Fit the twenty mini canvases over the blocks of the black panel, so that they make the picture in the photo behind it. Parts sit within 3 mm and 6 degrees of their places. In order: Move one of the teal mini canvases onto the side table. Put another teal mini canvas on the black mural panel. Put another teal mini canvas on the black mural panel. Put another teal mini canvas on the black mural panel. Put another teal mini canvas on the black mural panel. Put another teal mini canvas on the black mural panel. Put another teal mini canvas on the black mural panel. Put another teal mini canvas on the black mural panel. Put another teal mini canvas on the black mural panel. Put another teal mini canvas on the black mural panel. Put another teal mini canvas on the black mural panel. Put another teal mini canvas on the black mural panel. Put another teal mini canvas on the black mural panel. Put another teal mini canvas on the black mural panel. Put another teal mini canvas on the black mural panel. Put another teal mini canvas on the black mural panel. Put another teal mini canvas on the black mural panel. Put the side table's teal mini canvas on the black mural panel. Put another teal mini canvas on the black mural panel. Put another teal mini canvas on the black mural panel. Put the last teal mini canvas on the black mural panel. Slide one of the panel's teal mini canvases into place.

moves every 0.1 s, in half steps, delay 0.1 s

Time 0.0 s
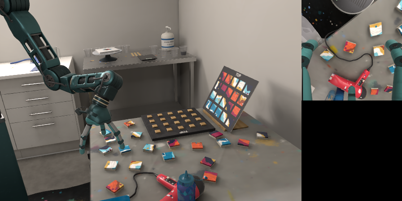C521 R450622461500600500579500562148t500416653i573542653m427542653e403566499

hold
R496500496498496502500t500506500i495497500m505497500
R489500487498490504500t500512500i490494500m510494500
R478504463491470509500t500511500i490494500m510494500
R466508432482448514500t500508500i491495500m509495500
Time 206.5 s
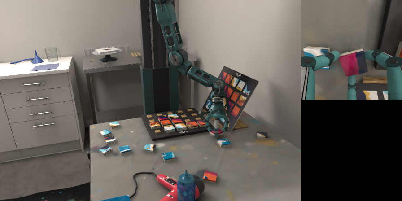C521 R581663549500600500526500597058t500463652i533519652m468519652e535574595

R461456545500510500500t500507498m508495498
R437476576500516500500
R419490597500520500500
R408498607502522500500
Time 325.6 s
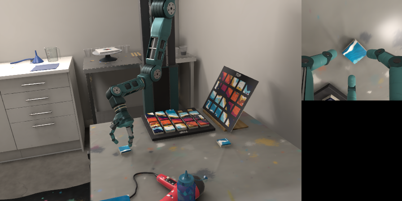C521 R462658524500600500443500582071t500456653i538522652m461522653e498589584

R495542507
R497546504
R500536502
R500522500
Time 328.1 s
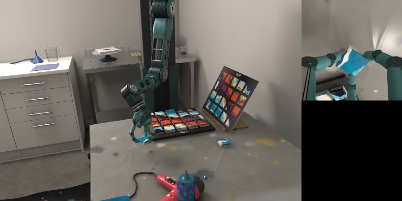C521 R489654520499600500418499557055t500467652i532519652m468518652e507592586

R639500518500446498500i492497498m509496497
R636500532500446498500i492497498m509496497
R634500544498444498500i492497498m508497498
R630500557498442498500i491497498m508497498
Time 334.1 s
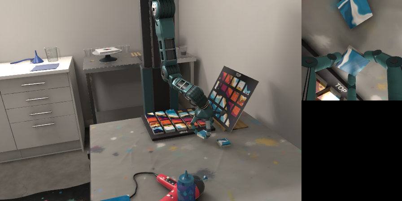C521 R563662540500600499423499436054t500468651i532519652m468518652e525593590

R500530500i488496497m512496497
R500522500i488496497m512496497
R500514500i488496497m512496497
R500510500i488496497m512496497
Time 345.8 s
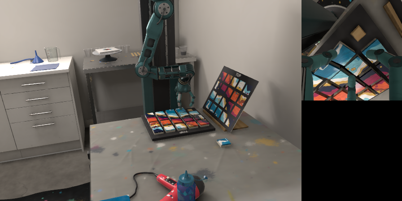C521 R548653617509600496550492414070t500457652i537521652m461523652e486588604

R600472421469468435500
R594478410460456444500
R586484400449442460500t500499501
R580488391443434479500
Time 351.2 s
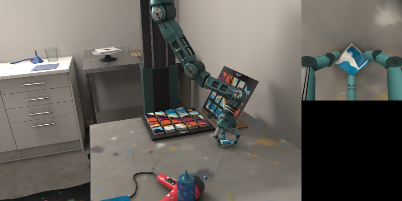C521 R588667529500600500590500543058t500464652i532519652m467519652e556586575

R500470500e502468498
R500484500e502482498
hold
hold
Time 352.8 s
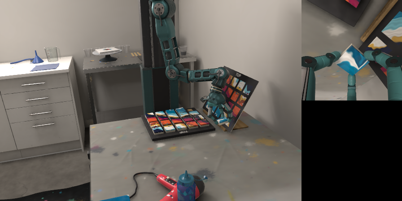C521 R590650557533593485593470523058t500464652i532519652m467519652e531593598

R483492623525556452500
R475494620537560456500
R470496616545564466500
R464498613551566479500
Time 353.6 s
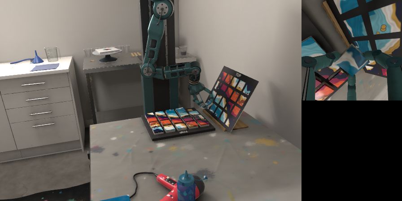C521 R576648605546588488558460429058t500464652i532519652m467519652e495591608

R427520586530532559500
R430522570519520559500i492497498
R445518545510510545500
R467510524503506525500i492497498
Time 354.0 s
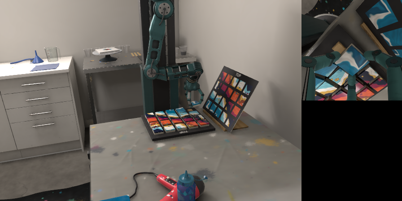C521 R562652620512599498550493413058t500464652i532519652m467519652e498592604

R486504510i492497498
Ri492497498
R500500500502500500500i492497498
Ri492497498
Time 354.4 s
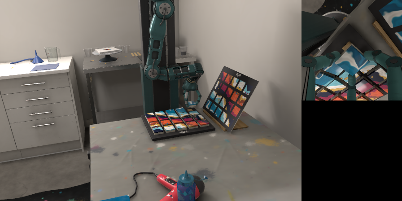C521 R557653623501600499548499412058t500464652i532519652m467519652e499592603

Ri492497498
Ri492497498
Ri492497498
R500508500i492497498
R500522502500504500500i492497498
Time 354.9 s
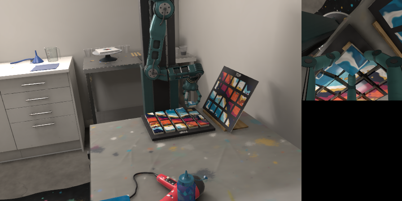C521 R557653623500600500548500412058t500464652i532519652m467519652e499592603

R499534504i492497498
R500538502500504500500i492497498
R500536500i491497498
R500528500i491497498
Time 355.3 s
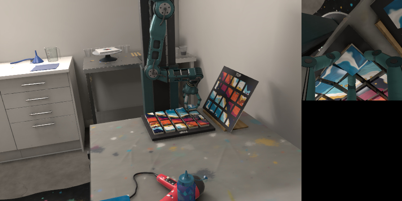C521 R557660624500600500545500411058t500464652i532519652m467519652e500592603

R500522500i491497498
R500516500i491497498
R500512500i492497498
Ri491497498
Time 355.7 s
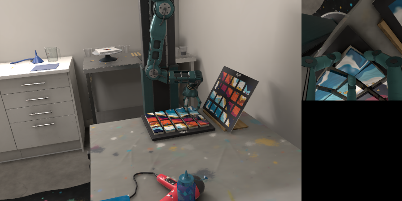C521 R557664624501600500545500411056t500466651i532519652m467519652e500592603

Ri491497498m507496499
Rt500502500i491497498
Ri491498498m507497499
R498502500i491498498m507497499
R498502502500502500500i491498498m507497499
R497502504500504502500i490497498m507497499
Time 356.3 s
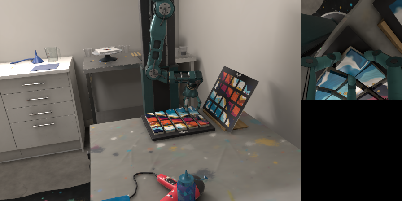C521 R557664624501600500545500411055t500467652i533519652m468519652e500592603

R497502507500508502500i490497498m508497499
R494502509500508502500i490498498m508497498
R494500509500508502500i490498498m508497498
R494500509500508500500i491498498m509497498
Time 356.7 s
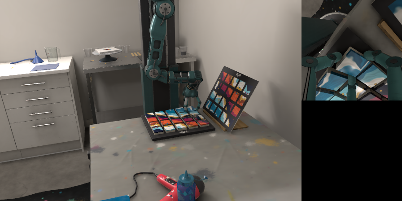C521 R557664625500600499541499409055t500467652i532519652m468519652e500592602

Ri491498498m509497498
R495502503500502500500i491498498m509497498
R497504504494502499500t500501500i490498498m508498498
R497504504490500498500i490498498m508498498
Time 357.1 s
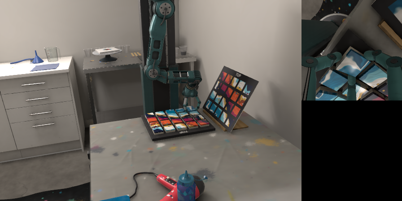C521 R557665626500600499538499407055t500467652i533519652m468519652e499592602

R497504504488500498500i490498498m508498498
R495504503490500498500i490498497m508498498
Ri490498498m508498499
Ri490499498m508499498
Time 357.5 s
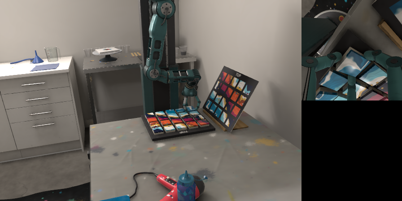C521 R557665627502600491538491408055t500468652i532519652m468519652e499592600

Ri490499498m508499498
Ri490499498m508499498
R498504502500502500500t500499500i490499498m508499498
R498504502500504500500i490499498m508499498
R497504504498506502500i490498498m508499498
R497504506498506502500i490498498m508499499
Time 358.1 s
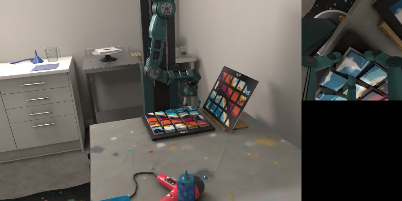C521 R557665627502600492538492408055t500467651i533519652m468519652e499592599

R495504505500506500500i490499498m508500499
Ri490498498m508500499
R496504501i489498498m509500499
Ri489498498m509500499
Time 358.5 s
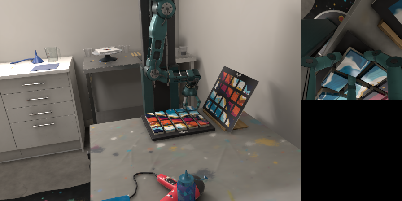C521 R557665627501600491535491407055t500467651i532519652m468518652e500592599

Ri490499498m509500498
Ri491499498m509500498
Ri491499498m509500498
R496502501i495499499m505500499
Ri499500500m501500500
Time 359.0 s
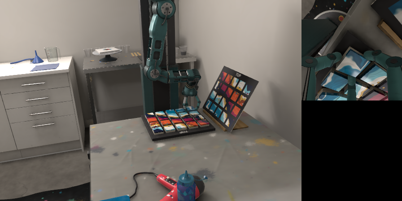C521 R557665627501600491535491407055t500467651i532519652m468518651e500592599

R496500501t500499500i501500500m499500500
R498498502t500498500i501501500m498501500
Rt500497500i501501500m497502500
R500498500t500497500i501501500
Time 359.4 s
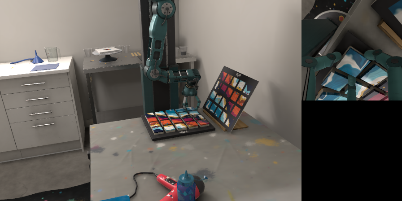C521 R557665628501600491535491407057t500466651i534520652m468519651e500592599

R500496500m497502501
R500494500
R500490500m497502501
R500484500i499500500
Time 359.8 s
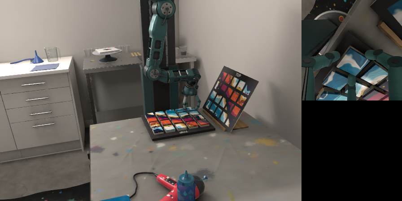C521 R557664628501600491534491406061t500463651i535520652m465520652e499592599

R500476500m498501500
R500466500t500499500m499500500
R500462500t500497501m501499500
R500466500t500497501i501500500
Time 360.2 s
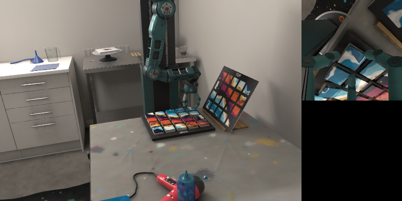C521 R557659628501600491534491406063t500463651i535520652m463521652e499592599

R500478500
Rt500498500
R500498500
hold
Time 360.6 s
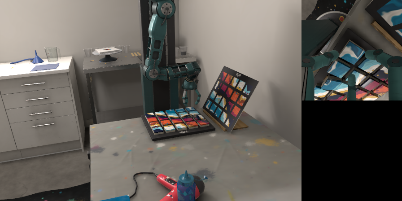C521 R556654628501600491534491406064t500460652i535520652m464520652e498592599

hold
R500496500
R500484500e502484500
R500468500e502466500
R500454500e502454500
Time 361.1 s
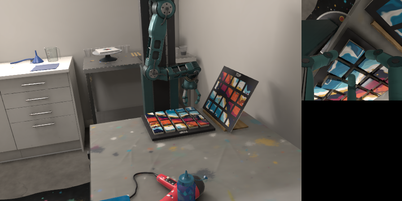C521 R556653628501600491534491406065t500459652i535520652m465520652e498591599

R500452500e500454500
R500456500e500456500
R500470500e502464500
hold
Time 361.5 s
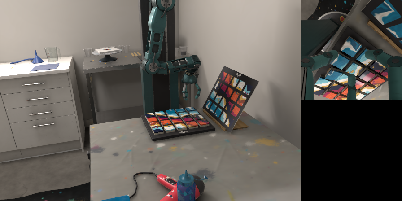C521 R556643628501600491534491406065t500459652i535520652m465520652e498581599

hold
hold
hold
hold
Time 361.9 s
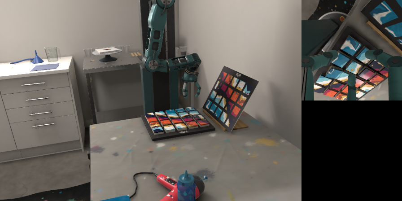C521 R557642628501600491534491406065t500459652i535520652m465520652e498579599

R502500488500506500500t500503500i497498500m503498500
R505502474500514500500t500509500i492495500m508495500
R509504443502532502500t500511500i490494500m510494500
R512506413506550503500t500511500i490494500m510494500
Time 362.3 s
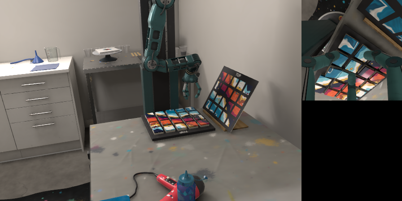C521 R557642624500600492528492404053t500465652i530517652m469518652e497579600

R506512391506562503500t500511500i490494500m510494500
R499516386504566503500t500511500i490494500m510494500
R493524385504568503500t500506500i495497500m505497500
R490530380504570503500t500503499i495497498m505497498
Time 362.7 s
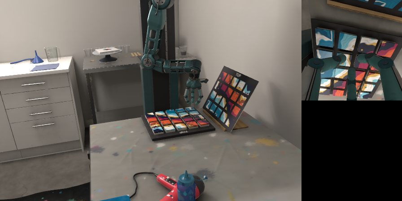C521 R558644603496600497485497401026t500479652i518511653m481511653e497579612

R480532378506572503500t500503500i497498500m503498500
R468530380508576501500t500501499i498499499m502499499
R454524390510580500500t500499501i501500501m499500501
R434516410511580496500t500499500i501500500m500500501
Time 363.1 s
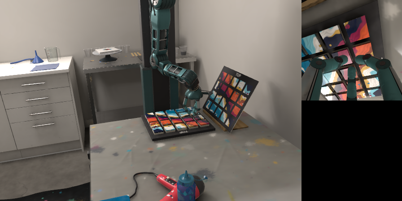C521 R553651579495600506437502422019t500482652i515509652m485509652e510580617

R417510431510578492500t500503499i496498498m504498498
R405506462504574491500t500504500i498499500m502499500
R401504487500570492500t500502499i497498499m503498498
R403506516497562495500t500500501i501500501m500500501
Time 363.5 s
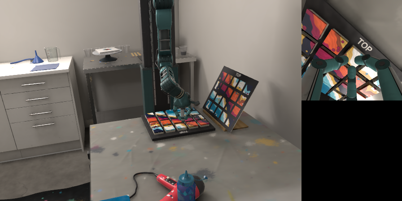C521 R536653567507599512406511466015t500484652i514508651m486508652e519581617

R411508540494554501500t500501500i499500500m501499500
R421510562492546509500t500504499i495497498m505497498
R439510584495536515500t500500501i500500501m501500500
R456510602500524520500t500502499i497498498m503498498
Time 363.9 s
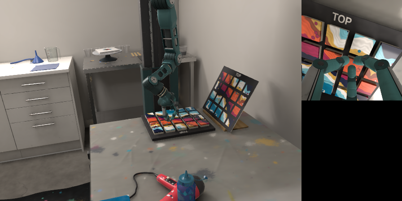C521 R519654576510599504401510503010t500486651i511506651m489506651e531579623

R485506613506512522500t500498501i503502502m497502502
R508500620510500520500
R533492618515490515500
R549484607519484510500
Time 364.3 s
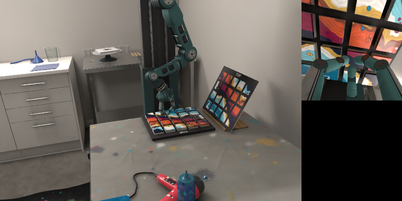C521 R516655599498600508400497509014t500484652i513508652m487507652e552573622

R552480581518482503500
R537484550514486501500
R518492526508492500500
R506496513
